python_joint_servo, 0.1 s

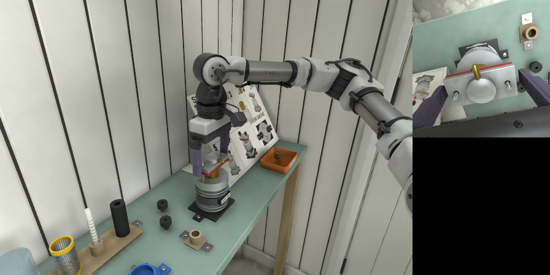R joints 46 107 -77 111 -70 96 -124, 668 99 142, 1 0 -100, -22 98 0, 110. Torso joints 525. Camera 276 469 445, 68 -61 -41, -67 -74 -2
arm.servo_j([0.795, 1.867, -1.344, 1.935, -1.220, 1.668, -2.170])
arm.gripper.move(0.110)
torso.move(0.525)

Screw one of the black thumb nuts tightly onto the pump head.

arm.servo_j([0.788, 1.897, -1.303, 1.899, -1.180, 1.705, -2.180])
arm.gripper.move(0.070)
